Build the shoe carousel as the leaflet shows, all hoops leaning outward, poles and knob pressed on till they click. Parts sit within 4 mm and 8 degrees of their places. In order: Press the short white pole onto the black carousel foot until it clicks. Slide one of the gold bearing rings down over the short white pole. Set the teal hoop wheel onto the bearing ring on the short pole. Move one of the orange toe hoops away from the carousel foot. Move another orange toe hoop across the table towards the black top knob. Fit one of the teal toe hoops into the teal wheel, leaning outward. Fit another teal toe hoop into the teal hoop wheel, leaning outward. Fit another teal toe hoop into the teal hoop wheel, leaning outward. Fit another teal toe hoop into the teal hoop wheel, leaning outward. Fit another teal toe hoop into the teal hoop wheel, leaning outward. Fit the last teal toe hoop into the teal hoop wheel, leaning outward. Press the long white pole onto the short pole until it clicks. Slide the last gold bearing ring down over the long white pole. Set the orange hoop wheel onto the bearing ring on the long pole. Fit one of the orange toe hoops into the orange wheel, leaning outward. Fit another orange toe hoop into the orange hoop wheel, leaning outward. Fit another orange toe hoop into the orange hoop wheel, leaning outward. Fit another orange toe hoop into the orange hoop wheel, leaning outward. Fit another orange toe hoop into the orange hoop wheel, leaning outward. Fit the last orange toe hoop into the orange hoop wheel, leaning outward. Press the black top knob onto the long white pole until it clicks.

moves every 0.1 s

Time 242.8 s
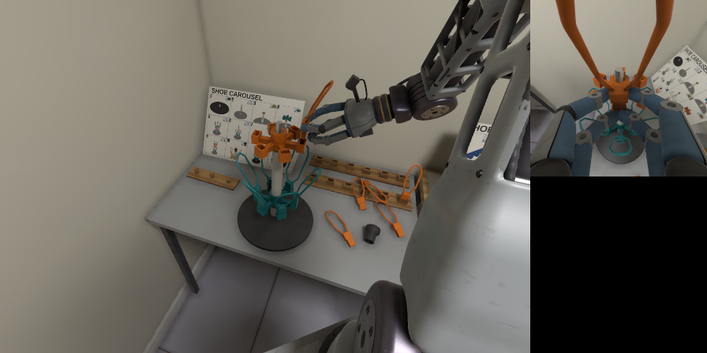C544 R524587379415548524527500596019t519483646i518519646m482504645r482495645e554483310 E481544

hold
R499505500500502500500
R498510499501504500500
R498512499
R499512499
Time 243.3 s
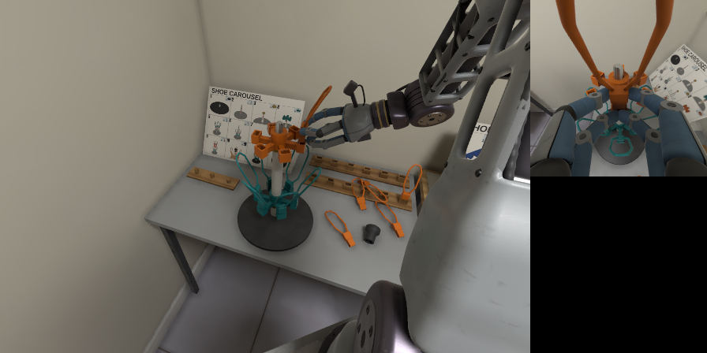C544 R523590379416548527531499595019t519483646i518519646m482504645r482495645e555483311 E481544

R500515500
R500517500
R500513500
hold
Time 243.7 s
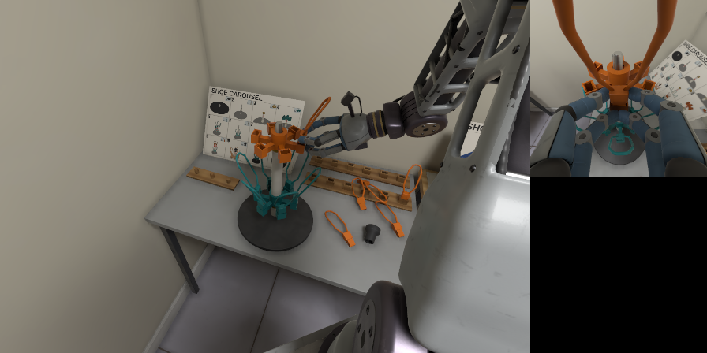C545 R523596379416547527530499595019t519483646i518519646m482504645r482495645e556486315 E481544

hold
hold
hold
Rt500511496i500484494m500485492r500515492
Rt500499500i500499500m500499500r500501500
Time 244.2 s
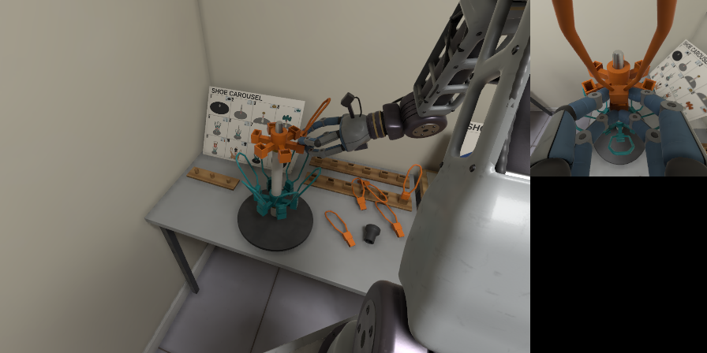C544 R523596379416548527531499595020t519483646i518519646m482505645r482494645e556486315 E481544

Ri500501500m500501500r500499500
hold
Rt500500499
Rt500499500i500500499m500501500r500500499
Rt500495500i500504500m500505500r500496500
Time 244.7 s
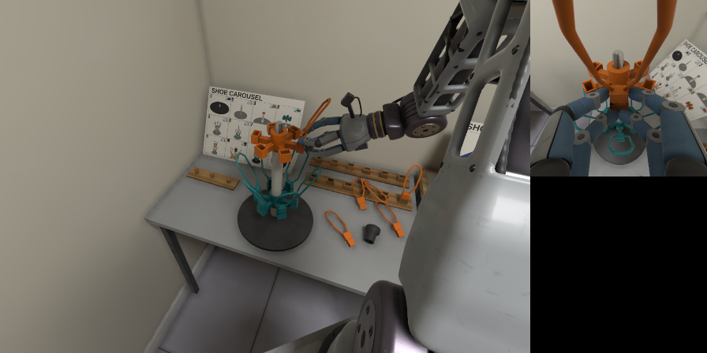C544 R523596379416548527531499595024t519480646i518521646m482507646r482492646e556486315 E481544

Rt500491500i500509500m500512500r500488500
Rt500493501m500517501r500485501
Rt500497501i500504501r500487501
Rt500501501i500500501m500509501
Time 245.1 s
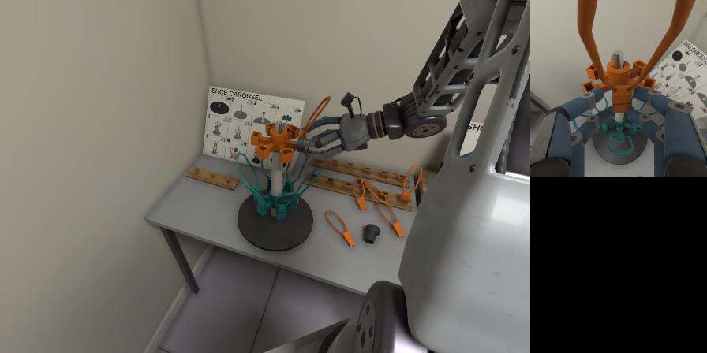C544 R523596379416548527531499595040t519472647i518529646m482521646r482479646e556486315 E481544

Rt500502500i500498500m500503500
Rt500503500i500497500
Ri500497500
Ri500497500
hold
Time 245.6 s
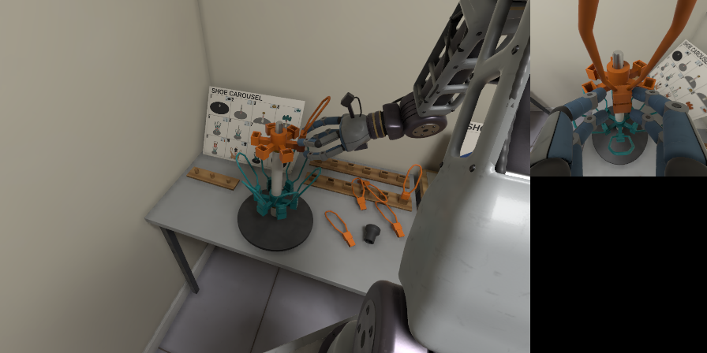C544 R523596379416548527531499595034t519476647i518526647m482524646r482476646e556486315 E481544

hold
hold
R512495497500503499500t500497500i500503500m500503500r500497500
R523492494500506498500t500493500i500506500m500507500r500493500
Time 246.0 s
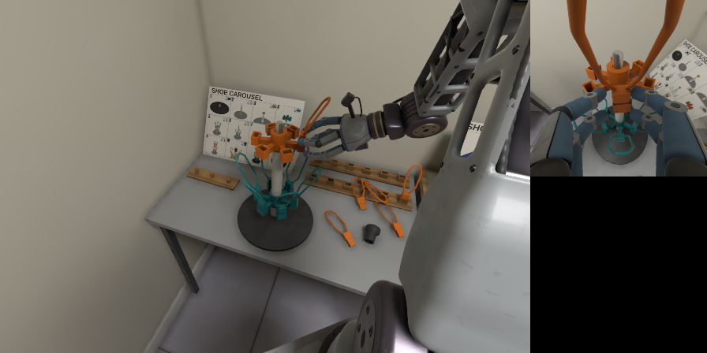C545 R525596379417548528532499595034t519475647i518525647m482525646r482475646e557486314 E481544

R527498492500512497500t500490500i500509500m500510500r500490500
R523511495499516495500
R521517495499518493500
R521519496499518492500i500502500
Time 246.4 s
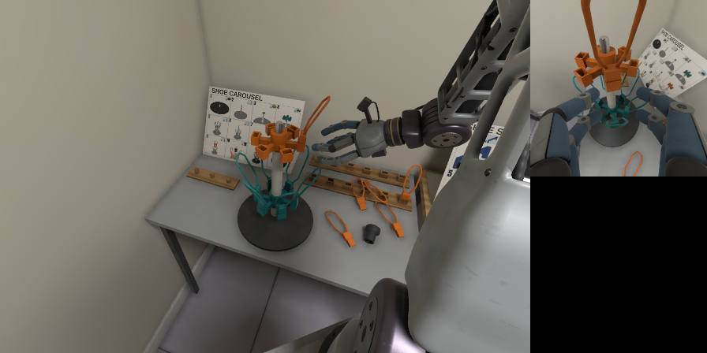C545 R535598377427553544550497587052t519466647i518534647m482534646r482466646e559483307 E481544

R522519496498518491500
R523520497497518489500
R523521497496517488500
R523522497495516488500
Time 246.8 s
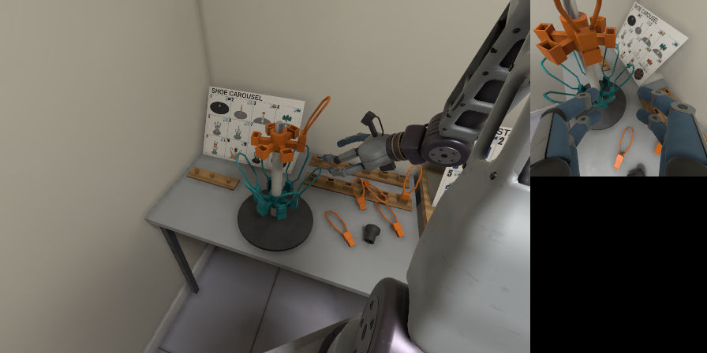C544 R545607376448564557569491572053t519465647i518534647m482535646r482465646e558481304 E481544

R523523497494515487500
R523524498493514486500
R523527499491512486500
R522529500489512487500
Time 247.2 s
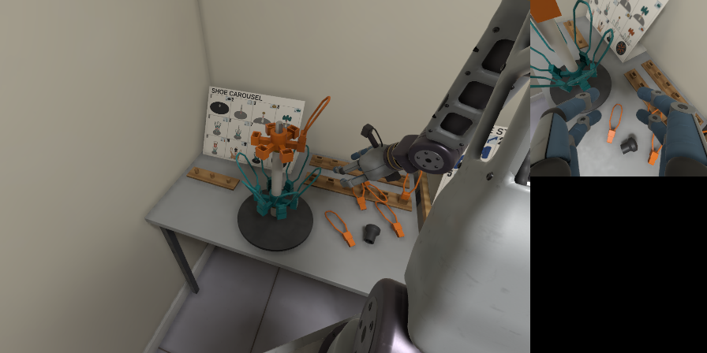C544 R555617375472577558579484559053t519465647i518534647m482535646r482465646e557481306 E481544

R521531501488511487500
R518533502487510488500
R515535504485509489500
R511536505484508489500
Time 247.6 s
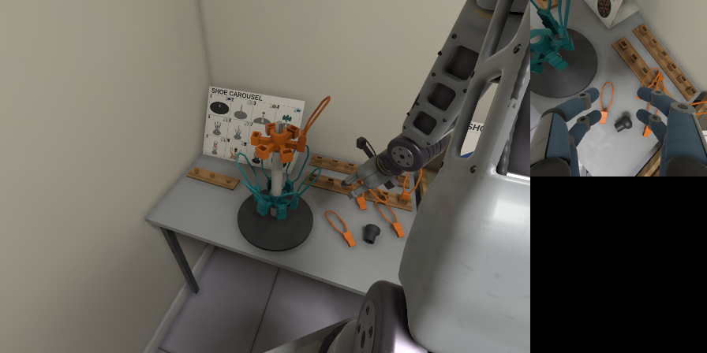C544 R563631375493589545584481550053t519465647i518534647m482535646r482465646e555487315 E481544

R507538507483507490500
R502539508482507492500
R497539511482507494500
R492539513482507496500
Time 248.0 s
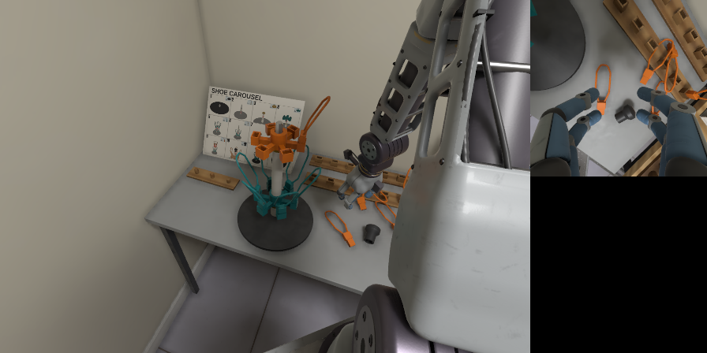C544 R565647377507597522587483546053t519465647i518534647m482535646r482465646e552498331 E481544

R488539514481507499500
R484537513482508501500
R484532511484508503500
R485525509488507504500
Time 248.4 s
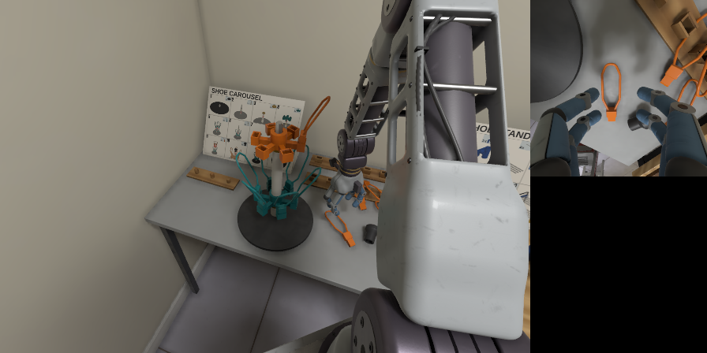C545 R559663382508600496592495540053t519465647i518534647m482535646r482465646e548514345 E481544

R491515505493504503500
hold
hold
hold
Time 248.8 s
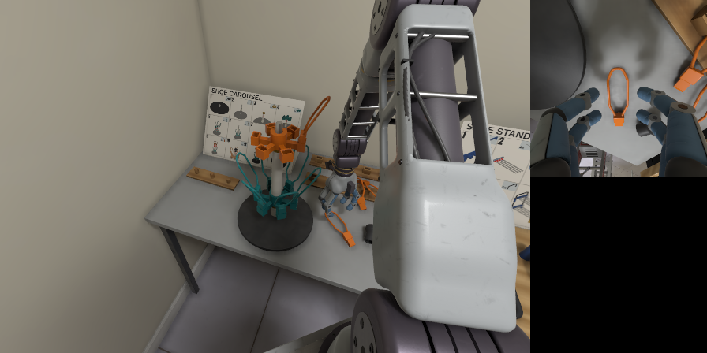C544 R556666383505599489593500537053t519465647i518534647m482535646r482465646e547518349 E481544

hold
R501511499
R501522498
R501528497499500500500
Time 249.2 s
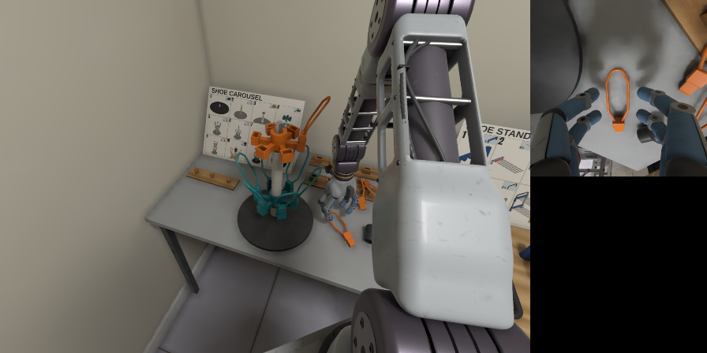C545 R557672382505599489593500537053t519465647i518534647m482535646r482465646e548522350 E481544

R501526497
R501522498
R501516498
R501508499
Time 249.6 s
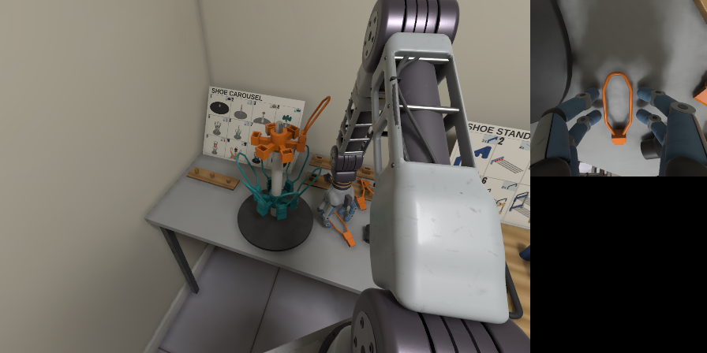C545 R557680381505599489593500537053t519465647i518534647m482535646r482465646e548529354 E481544

hold
R500500500
Rt500502500i500498500m500498500r500502500
Rt500506500i500495500m500495500r500505500
hold
Rt500506500i500495500m500495500r500505500
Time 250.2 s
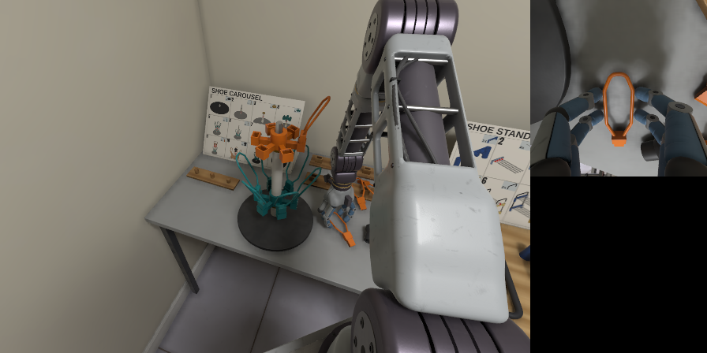C544 R557680381505599489593500537043t519471647i518530647m482530647r482470647e549529354 E481544

Rt500506500i500495500m500495500r500505500
Rt500501500i500499500m500499500r500505500
Rt500504499i500495499m500495499r500504499
Ri500493498
Rm500494499r500504499
Ri500494499
hold
Ri500495499m500495499
hold
R500498500
R500486500
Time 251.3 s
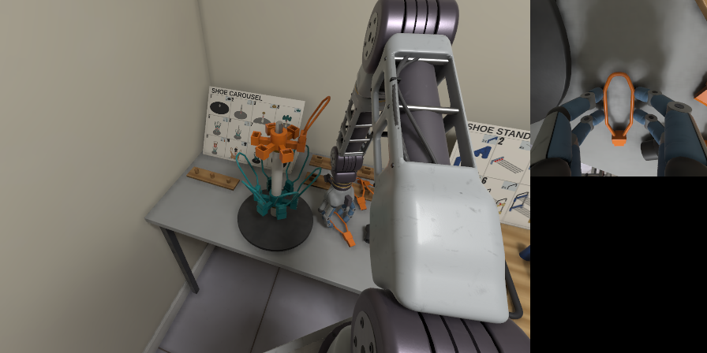C545 R557680381505599489593500537041t519472647i518530647m482529647r482471647e549529354 E481544

R501472500501500500500
R503459500506499498500
R506454499511498497500
R508447499516498497500
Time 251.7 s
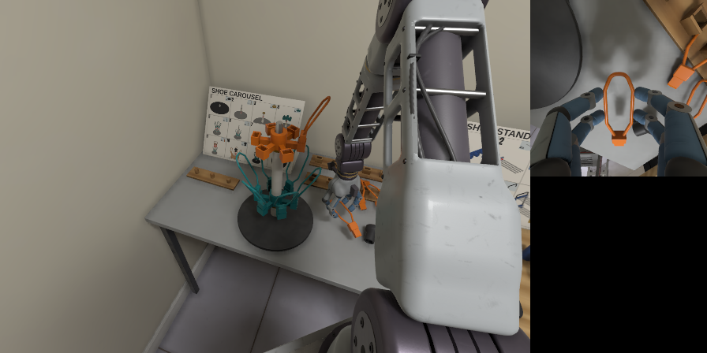C545 R559663381508600500592493538041t519472647i518530647m482529647r482471647e548516347 E481544

R510445499519498498500
R509443499520498499500
R508443499520498501500
R507442500520499502500
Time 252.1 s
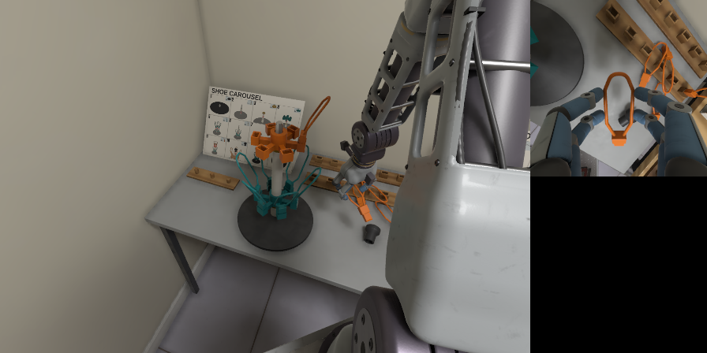C545 R562642382508597524591483537041t519472647i518530647m482529647r482471647e549495329 E481544

R506442500520499503500
R504442501519498503500
R502442501519498504500
R500442502519498504500
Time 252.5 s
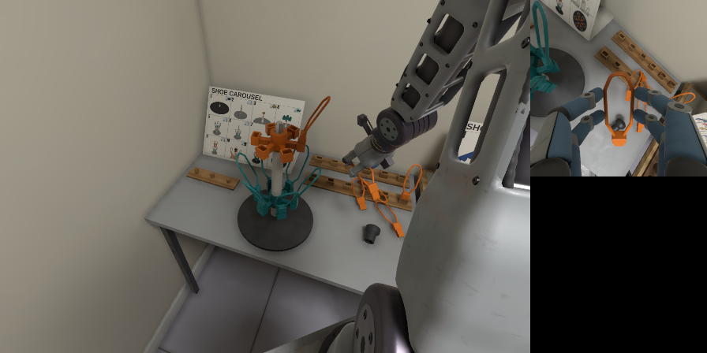C544 R564618383504586550591477533041t519472647i518530647m482529647r482471647e548481308 E481544

R498443502519497504500
R496443503518496504500
R494443503517495504500
R491443504517494504500
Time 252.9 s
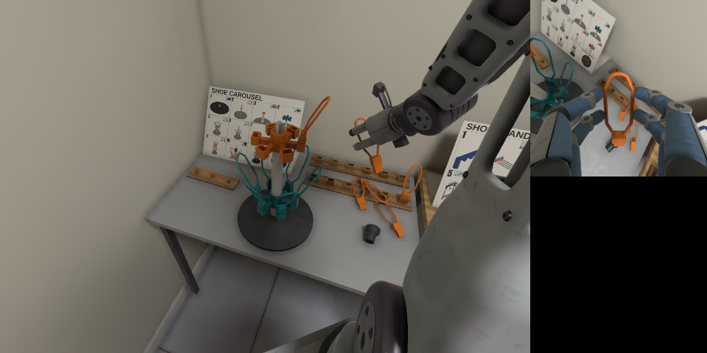C544 R562591385495569573591473532041t519472647i518530647m482529647r482471647e545472289 E481544

R488444505516493504500
R484445506516491503500
R480446506515490503500
R475449506513488503500
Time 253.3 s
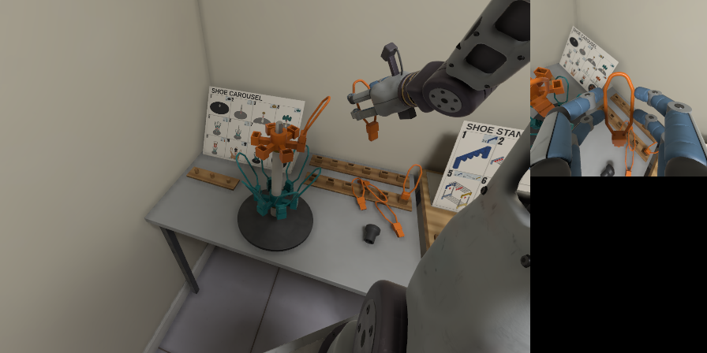C544 R554568387483551584588469537041t519472647i518530647m482529647r482471647e540469274 E481544

R470452507512487503500
R464457508511485503500
R458462508509484504500
R453471508506482504500
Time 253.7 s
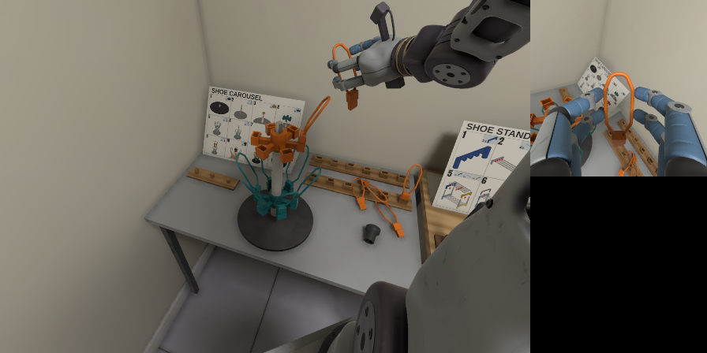C545 R541552390465540585581467548041t519472647i518530647m482529647r482471647e537468267 E481544

R449478508504481504500
R448489508502480505500
R447496506500480505500
R449505505497480505500
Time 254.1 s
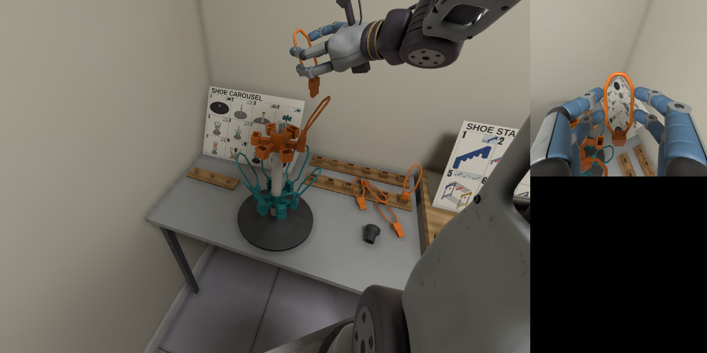C545 R516546393439534571565471570041t519472647i518530647m482529647r482471647e537469272 E481544

R450511503495480505500
R453518502493481505500
R456522501492481505500
R460527499490482504500
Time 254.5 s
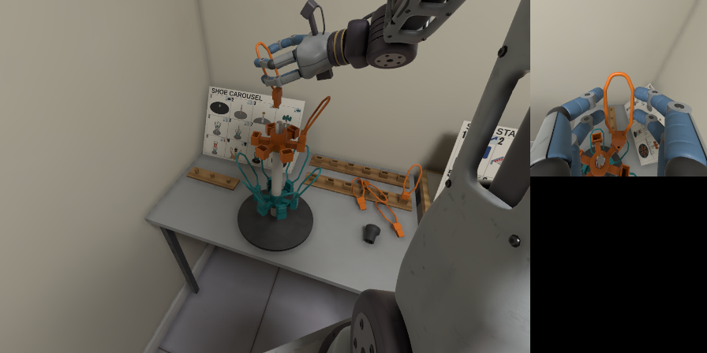C545 R497554393420536549546483587041t519472647i518530647m482529647r482471647e537471287 E481544

R466531497489484504500
R474530495490487504500
R484526495491490503500
R492515496
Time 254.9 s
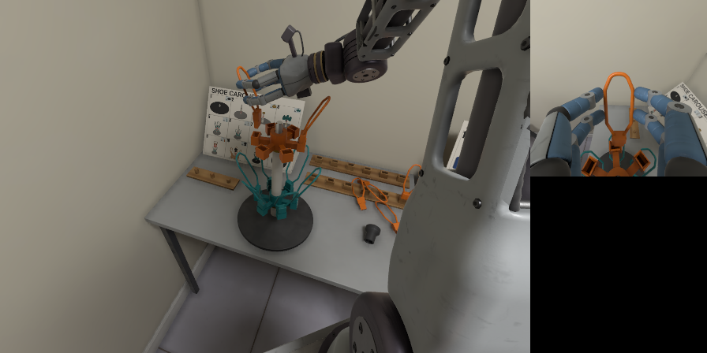C545 R487565391412537530531497595041t519472647i518530647m482529647r482471647e537477302 E481544

hold
R500500500500500500500
hold
hold
hold
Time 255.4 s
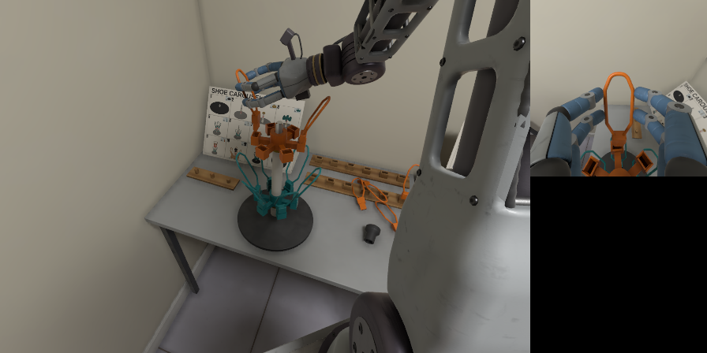C544 R486566391412537529530497595041t519472647i518530647m482529647r482471647e537477304 E481544

R498504499499496499500
R496507498499493498500
R496509499499494498500
R498508499500497499500
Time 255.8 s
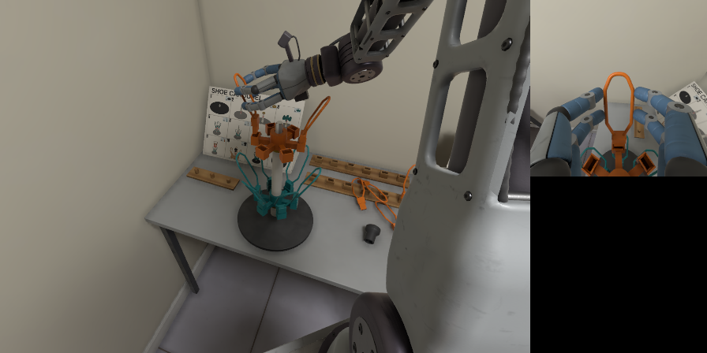C544 R485568390411539523524498597041t519472647i518530647m482529647r482471647e537479306 E481544

R499509500
R500511499500499500500
R500513500
R500515500
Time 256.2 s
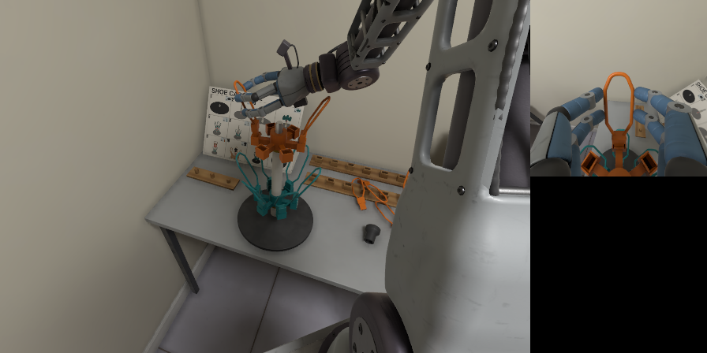C545 R485573390411540522523498597041t519472647i518530647m482529647r482471647e537481310 E481544

R500510500
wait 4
Rt500502499i500497499m500498499r500502499
Rt500501500i500499500m500499500r500501500
Rt500499500i500501500m500501500r500499500
hold
